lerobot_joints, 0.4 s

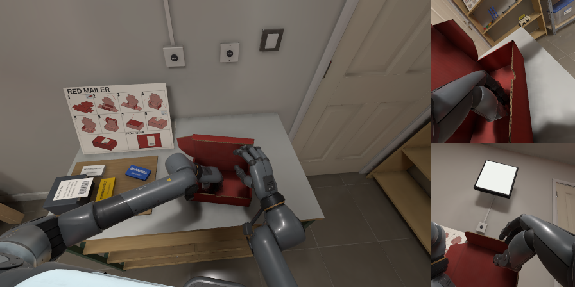R joints -26 9 -35 118 -16 10 27, 461 -9 1043, 69 59 -41, 50 2 87, 34, tips 17 22 123, 26 72 125, 6 73 124, -15 73 121. L joints 15 40 -50 105 43 -46 -11, 471 75 820, 1 0 -100, -50 86 0, 11, tips 17 -33 124, 25 -61 125, 6 -60 125, -14 -61 121. Torso joints 765. Base. Head 9 50. Camera 122 11 1516, 64 10 -76, 15 -99 0
{"right_j1.pos": -26.2, "right_j2.pos": 9.1, "right_j3.pos": -35.1, "right_j4.pos": 117.7, "right_j5.pos": -15.7, "right_j6.pos": 10.0, "right_j7.pos": 27.0, "right_grip.pos": 36, "right_thumb_x.pos": 16.6, "right_thumb_y.pos": 21.6, "right_thumb_z.pos": 123.4, "right_index_x.pos": 25.8, "right_index_y.pos": 72.1, "right_index_z.pos": 124.6, "right_middle_x.pos": 5.6, "right_middle_y.pos": 72.7, "right_middle_z.pos": 124.3, "right_ring_x.pos": -14.9, "right_ring_y.pos": 72.9, "right_ring_z.pos": 120.8, "left_j1.pos": 15.1, "left_j2.pos": 40.4, "left_j3.pos": -50.4, "left_j4.pos": 104.8, "left_j5.pos": 43.2, "left_j6.pos": -45.5, "left_j7.pos": -10.8, "left_grip.pos": 11, "left_thumb_x.pos": 17.0, "left_thumb_y.pos": -33.2, "left_thumb_z.pos": 124.2, "left_index_x.pos": 24.7, "left_index_y.pos": -60.6, "left_index_z.pos": 124.6, "left_middle_x.pos": 5.6, "left_middle_y.pos": -59.8, "left_middle_z.pos": 124.8, "left_ring_x.pos": -13.8, "left_ring_y.pos": -60.5, "left_ring_z.pos": 121.1, "t1.pos": 765.1, "forward.pos": 0.0, "left.pos": 0.0, "turn_left.pos": 0.0, "pan.pos": 8.5, "tilt.pos": 49.9}

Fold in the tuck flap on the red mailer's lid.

{"right_j1.pos": -22.6, "right_j2.pos": 17.4, "right_j3.pos": -36.2, "right_j4.pos": 120.3, "right_j5.pos": -15.5, "right_j6.pos": 4.3, "right_j7.pos": 30.3, "right_grip.pos": 36, "right_thumb_x.pos": 16.8, "right_thumb_y.pos": 21.6, "right_thumb_z.pos": 123.2, "right_index_x.pos": 25.9, "right_index_y.pos": 71.8, "right_index_z.pos": 124.6, "right_middle_x.pos": 5.6, "right_middle_y.pos": 72.8, "right_middle_z.pos": 124.2, "right_ring_x.pos": -14.9, "right_ring_y.pos": 72.3, "right_ring_z.pos": 120.8, "left_j1.pos": 13.2, "left_j2.pos": 46.7, "left_j3.pos": -46.8, "left_j4.pos": 117.0, "left_j5.pos": 44.2, "left_j6.pos": -51.2, "left_j7.pos": -6.4, "left_grip.pos": 25, "left_thumb_x.pos": 17.4, "left_thumb_y.pos": -25.8, "left_thumb_z.pos": 124.2, "left_index_x.pos": 24.7, "left_index_y.pos": -63.8, "left_index_z.pos": 124.6, "left_middle_x.pos": 5.6, "left_middle_y.pos": -63.4, "left_middle_z.pos": 124.8, "left_ring_x.pos": -13.8, "left_ring_y.pos": -63.7, "left_ring_z.pos": 121.1, "t1.pos": 764.7, "forward.pos": 0.0, "left.pos": 0.0, "turn_left.pos": 0.0, "pan.pos": 8.4, "tilt.pos": 49.9}
